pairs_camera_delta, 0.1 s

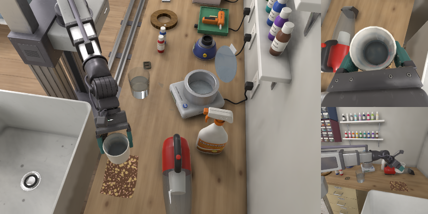R -137 121 803, 19 98 10, -97 20 -13, 77. Camera 944, 0 -54 -84

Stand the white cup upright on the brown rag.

position x=-15 y=+14 z=-9 rotation rx=+0.0 ry=+1.1 rz=+1.7 grip=-6
